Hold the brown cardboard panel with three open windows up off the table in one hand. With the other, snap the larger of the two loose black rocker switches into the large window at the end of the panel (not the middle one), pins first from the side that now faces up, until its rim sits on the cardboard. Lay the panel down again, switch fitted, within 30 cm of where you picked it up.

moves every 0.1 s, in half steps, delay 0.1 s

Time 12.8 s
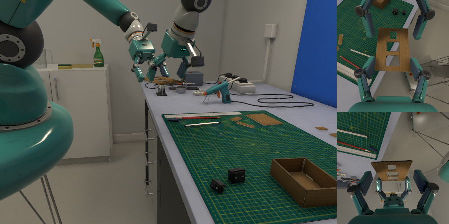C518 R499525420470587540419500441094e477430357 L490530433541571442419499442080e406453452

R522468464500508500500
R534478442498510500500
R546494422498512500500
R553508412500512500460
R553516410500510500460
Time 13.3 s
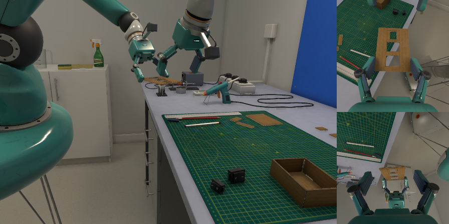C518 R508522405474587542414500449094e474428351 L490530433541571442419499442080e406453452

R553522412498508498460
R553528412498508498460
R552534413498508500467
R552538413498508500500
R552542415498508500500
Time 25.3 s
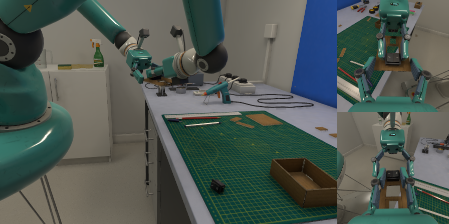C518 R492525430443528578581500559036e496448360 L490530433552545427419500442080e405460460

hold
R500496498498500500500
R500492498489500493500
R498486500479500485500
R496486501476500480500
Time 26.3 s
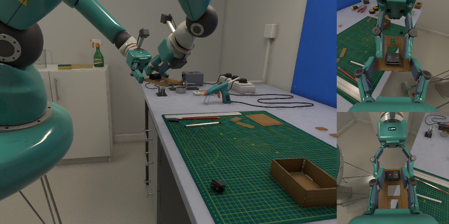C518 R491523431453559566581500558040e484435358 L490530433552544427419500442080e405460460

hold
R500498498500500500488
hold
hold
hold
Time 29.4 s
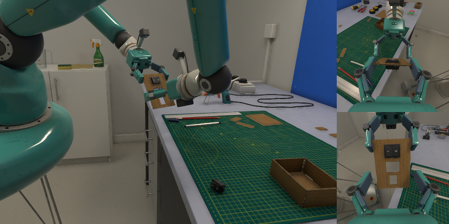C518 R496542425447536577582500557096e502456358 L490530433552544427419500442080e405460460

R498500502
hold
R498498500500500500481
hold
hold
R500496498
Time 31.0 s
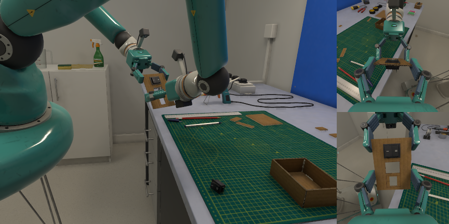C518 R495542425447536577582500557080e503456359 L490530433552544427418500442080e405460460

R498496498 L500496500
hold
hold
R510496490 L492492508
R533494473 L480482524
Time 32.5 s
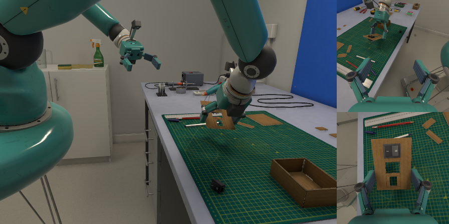C518 R540555406489578562599509507080e502455353 L482523444551544427418500442096e397456465

R541546489478532489500
R522540495489516493500
R509532498
R502522498
R498512500
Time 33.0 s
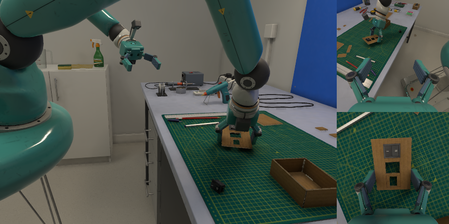C518 R550568404508587549599500483080e505461356 L482523444551544427418500443096e397456465

hold
hold
hold
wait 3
L500500500
hold
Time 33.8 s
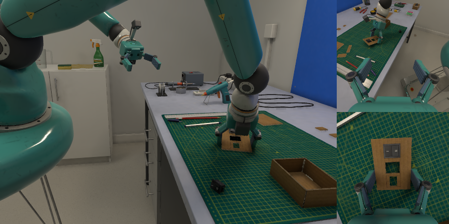C518 R550570404508587549599500483080e506462357 L482523444551544427418500443096e397456465

R498500500
hold
hold
R498500500500500500516
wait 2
R500496500
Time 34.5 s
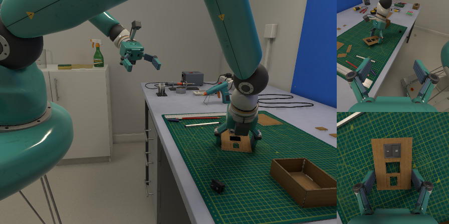C518 R550570404508587549599500483088e506462357 L482524444551544427418500443096e398456465

L498496498
hold
R499486496
R498464489
R496438483
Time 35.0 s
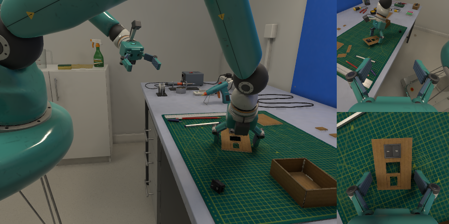C518 R550569404508587549599500483096e505461356 L482524444551544427418500443096e397456465

R497416479
R495414478
R496424481
R497448487
R499476494
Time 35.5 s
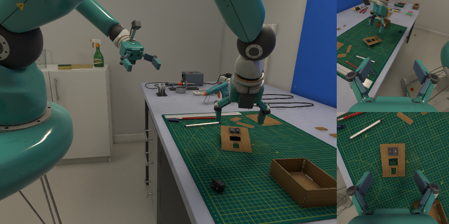C518 R549549398509587549599500483096e496448352 L482523444551544427418500443096e397456465

hold
hold
hold
hold
hold
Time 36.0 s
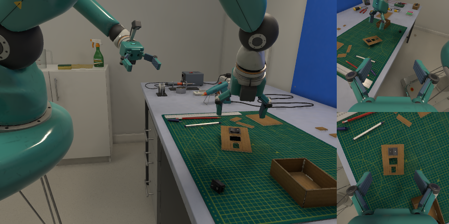C518 R549546398508587549599500483096e495446351 L482523444551544427418500443096e397456465

hold
hold
hold
hold
hold
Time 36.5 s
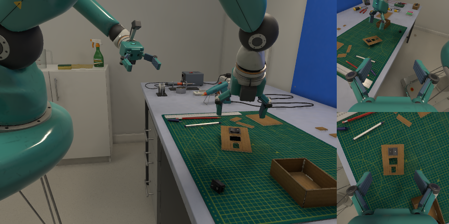C518 R549546398508587549599500483096e495446351 L482523444551544427418500443096e397456465

done
